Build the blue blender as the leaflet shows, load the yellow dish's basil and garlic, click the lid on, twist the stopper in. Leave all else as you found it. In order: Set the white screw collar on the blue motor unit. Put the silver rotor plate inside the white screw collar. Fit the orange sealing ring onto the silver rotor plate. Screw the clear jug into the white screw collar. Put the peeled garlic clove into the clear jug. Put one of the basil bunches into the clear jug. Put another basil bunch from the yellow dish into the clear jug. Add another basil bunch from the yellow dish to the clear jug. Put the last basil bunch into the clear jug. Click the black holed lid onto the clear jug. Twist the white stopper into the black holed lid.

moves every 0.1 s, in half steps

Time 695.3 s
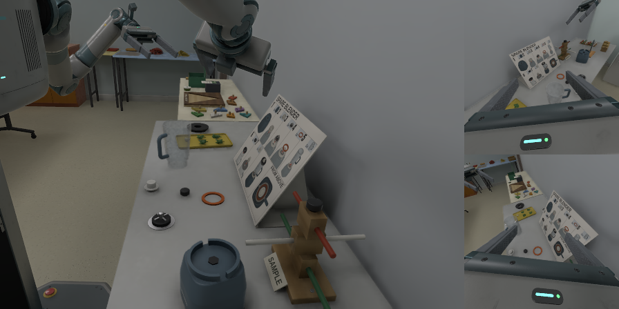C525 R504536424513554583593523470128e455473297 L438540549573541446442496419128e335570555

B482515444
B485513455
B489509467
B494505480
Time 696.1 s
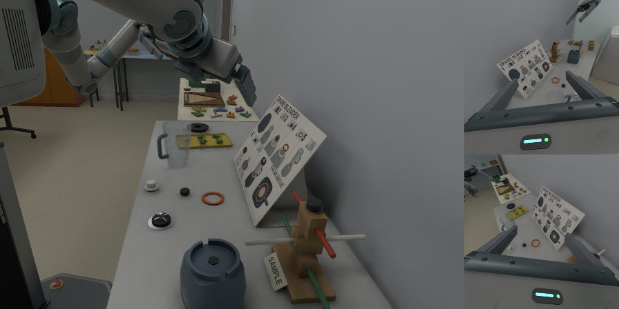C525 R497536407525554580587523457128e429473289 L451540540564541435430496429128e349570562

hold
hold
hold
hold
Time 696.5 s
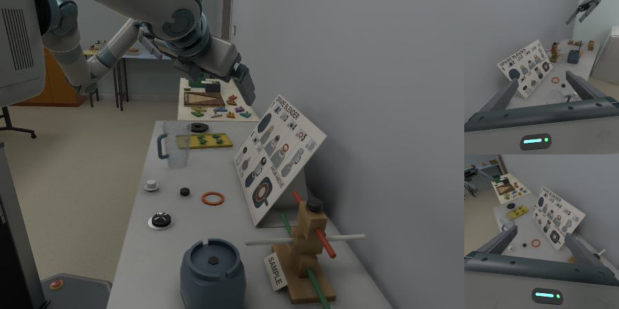C525 R496536407525555580587523457128e429473290 L450540540564541435430496428128e349570562

R486500473494502501500 L521520506502494504475
R472500446490506502500 L546544517505488509500
R456500412482510503500 L578572530509480515500
R443504389478512505500 L599590537510476519500
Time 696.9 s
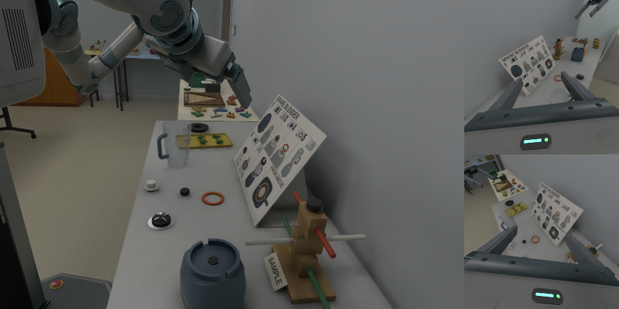C525 R493536401527558577586522453128e424468287 L457546543565545439434494425103e351569563

R437514374475514505500 L612604543512472520500
R434524369474514507500e406446460 L619612548514470521500
R437540374474514507500e416470457 L620614549514468521500
R440552381471514507500e427494456 L620614549514468521500
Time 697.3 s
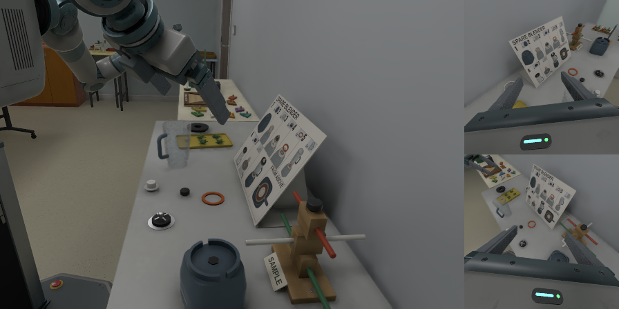C525 R484540381531569566581517444128e409459280 L476563550567556452447492416103e358567566

R446566389471514507500e440512459 L620614549514468521500
R449574394472516506500e447528457 L620612549514468521500
R451586398472516506500e457544457 L619612548514468521500
R452592401472516506500e460564452 L617612549515468523500
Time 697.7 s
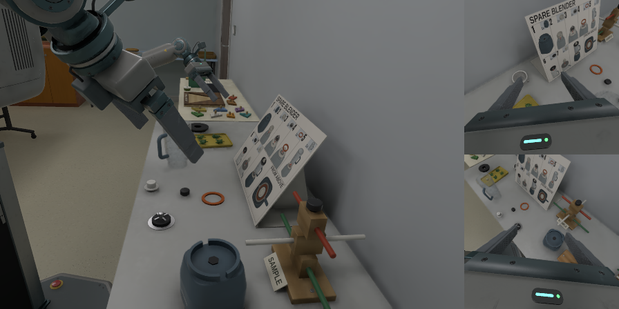C525 R475551363533579552576511435128e399463273 L495582558566567467463492408103e370563570

R452598401472516506500e462586448 L617612549515468523500
R453596402473516504500e461598447 L616610551515468523500e623488497
R462580417477512502500e466590457 L613608551514468521500e630502480
R470560439482510503500e473572470 L610604549513470519500e634514462
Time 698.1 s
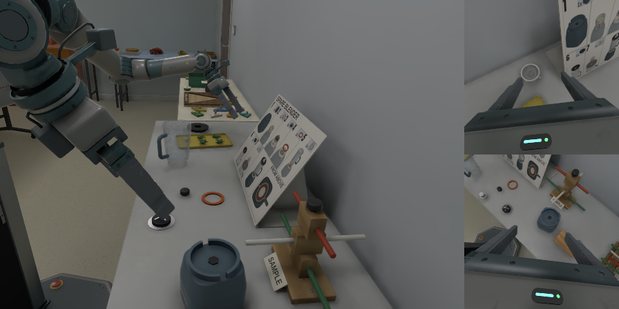C525 R468567348534586537570503428128e392477264 L514601565561577483480495402103e389560571

R482534462e485546483 L597602543512472517500e627522452
L582600536511478514500e612528445
R495504493 L554580523508484509500
L528558510
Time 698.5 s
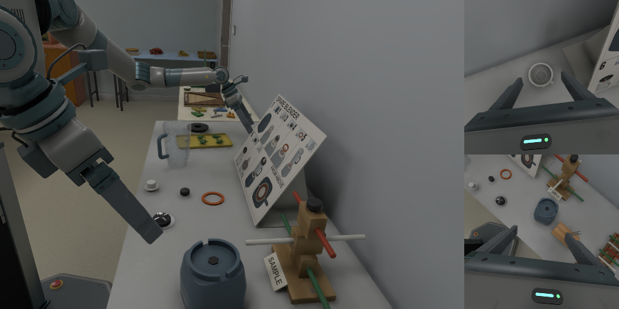C525 R466571344534588532568500426128e390483262 L529617572555583495493499400103e407564563

L510532503
L500516500
hold
L498500499
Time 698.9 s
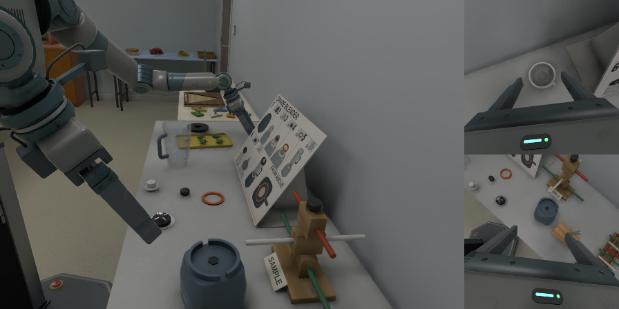C525 R466571344534588532568500426128e390483262 L530621572555584497494500400103e409566561

hold
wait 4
R496498499
L496494499
hold
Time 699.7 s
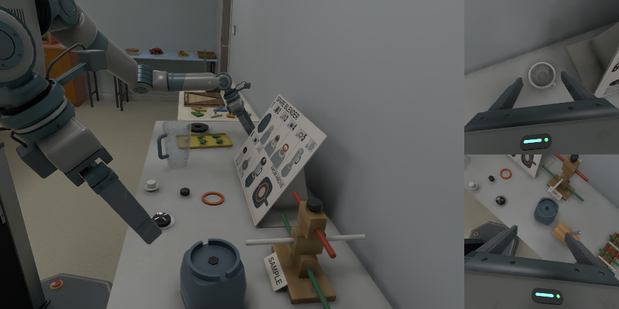C525 R466571344534588532568500426128e390483262 L530622572555584497494500400103e409566561

R496498499
hold
hold
hold
L510506498
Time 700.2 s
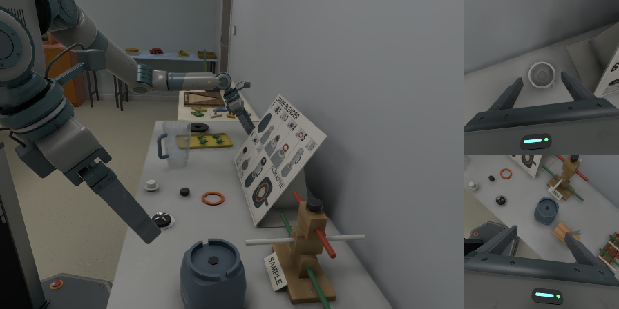C525 R466571344534588532568500426128e389483262 L530621572555584497494500400103e408566561

L523516498499500502500
L534530497
L539538496
L532546495
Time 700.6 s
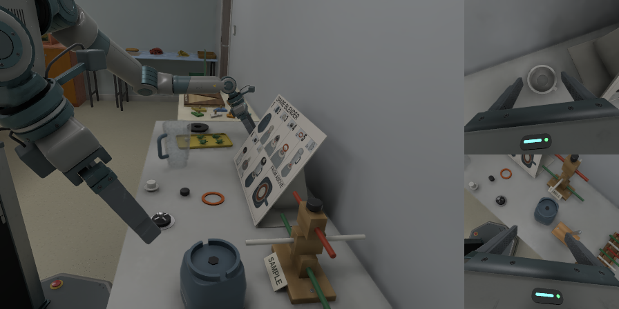C525 R466571344534588532568500426128e389483262 L535626572554584496494499400103e414567558

L520544498
L508538499
L502528501
hold
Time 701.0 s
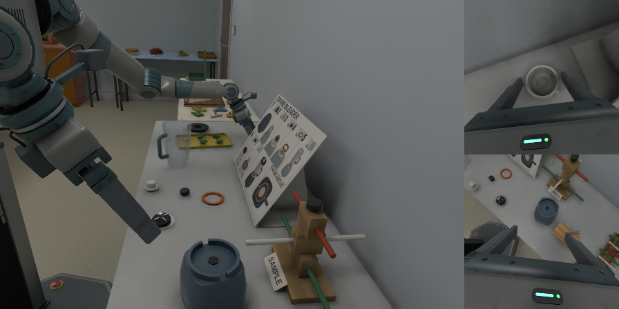C525 R466571344534588532568500426128e389483262 L537633572554584496494499400103e418568554

hold
L498500499
L498498499500500500479
hold
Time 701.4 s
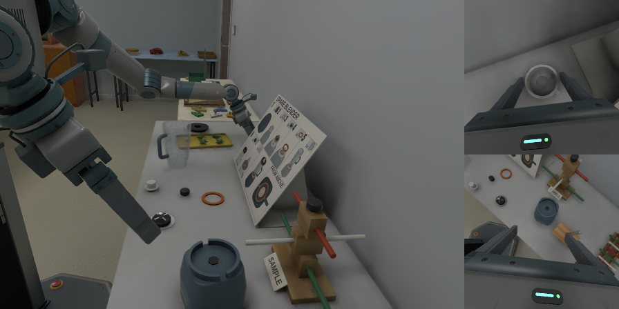C525 R466571344534588532568500426128e389483262 L537634572554584497494500400089e418569554

hold
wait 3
L498480499500500500490
L497458497500502500500
L495420496500506500500
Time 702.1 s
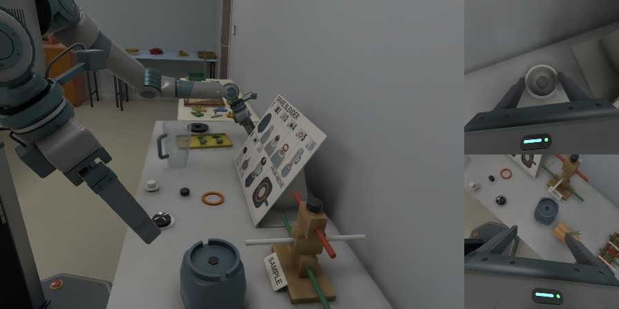C525 R466571344534588532568500426128e389483262 L537631571554584497494500400089e418568555

L492390494500512500500e495464532
L490358490500520500500e497452539
L488340483500526500500
L488328483500530500500
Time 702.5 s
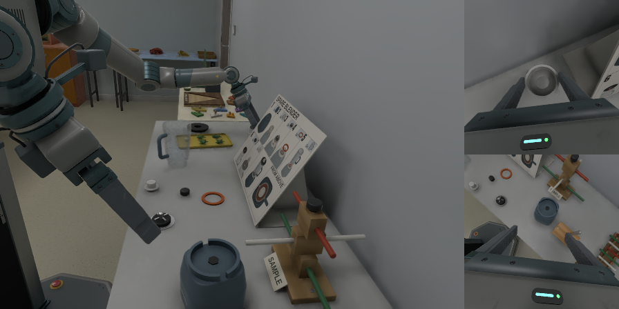C525 R466571344534588532568500426128e389483262 L536612570554584492486500401089e416561561

L488324480500532500500
L486324479499534502500
L483326476499534502500e527426524
L480336468499532502500e527434517
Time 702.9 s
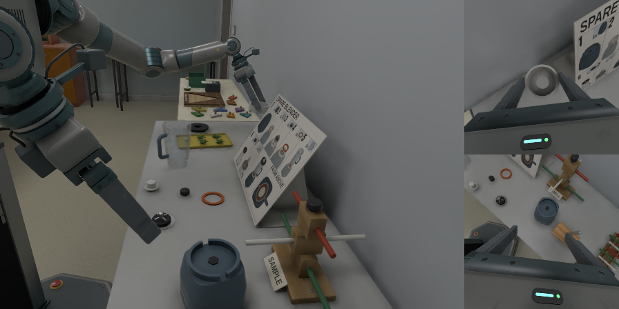C525 R466571344534588532568500426128e389483262 L535584567551584483468500405089e418548567

L476350457500532500500e524444512
L469368443500532500500e521452509
L462384430500532500500
L454402414498532499500
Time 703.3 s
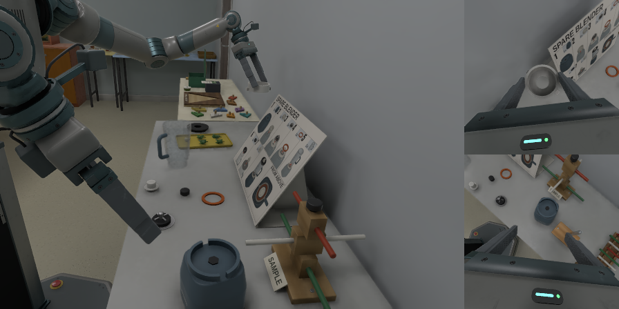C525 R466571344534588532568500426128e389483262 L531562559547584474452500412089e421540570

L450420400498532499500
L444438385499532502500
L438454370499534502500e508506494
L433472355499534502500e506518489
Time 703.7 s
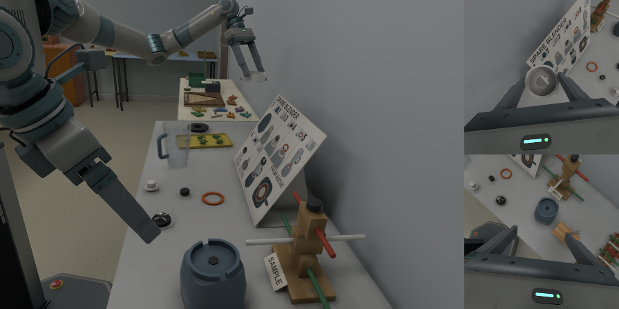C525 R466571344534588532568500426128e389483262 L523550542542584467437500422089e421537571

L427486345499534502500e507528485
L422496339499532502500e512530482
L422498336497532500500e520532475
L422500333497532500500e528534469
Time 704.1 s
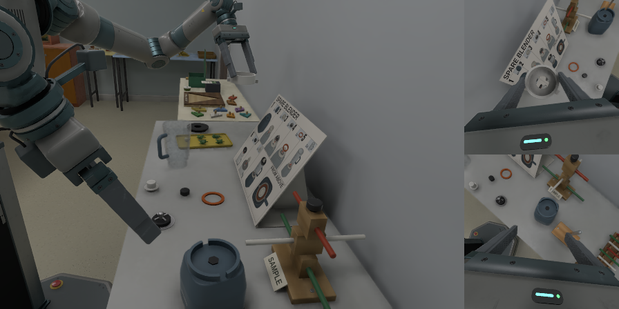C525 R466571344534588532568500426128e389483262 L511549517535585460425501434089e422541568

L422500333497534500500e533518473
L420500332499534502500e539506475
L421500335499532502500e549510465
L419500333497532500500
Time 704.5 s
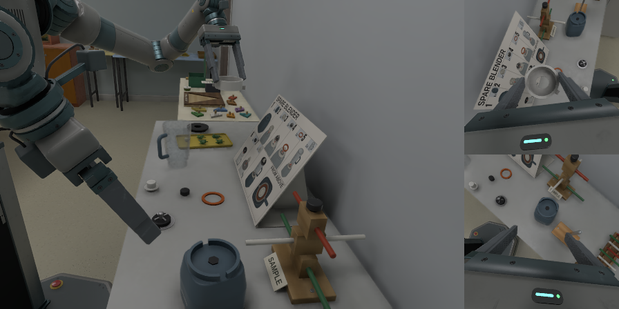C525 R466571344534588532568500426128e389483262 L499549491527585455414500449089e428543564

L421500335497532500500
L423502334497534500500e577514431
L428504335499534502500e582508425
L437510337499534502500
